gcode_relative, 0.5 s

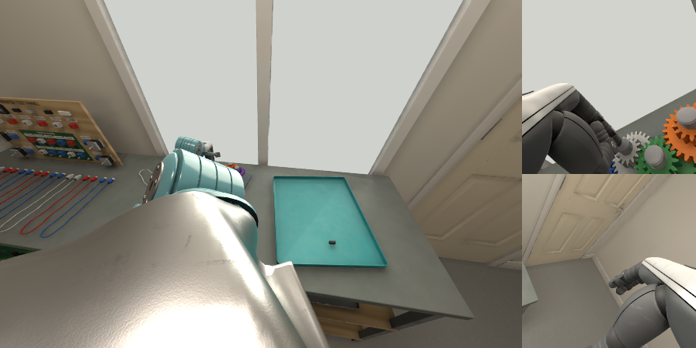R 459 -111 506, 0 0 -100, 100 0 0, 96, tips 15 -12 123, 21 106 124, 4 106 125. L 87 763 89, 14 19 -97, -22 -95 -22, 0, tips 21 -45 80, 17 -48 125, 6 -43 74. Base. Head 71 42. Camera 93 79 578, 24 71 -66, 95 -32 0

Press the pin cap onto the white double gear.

T2 G91 G1 X-0.3 Y-1.9 Z-21.1
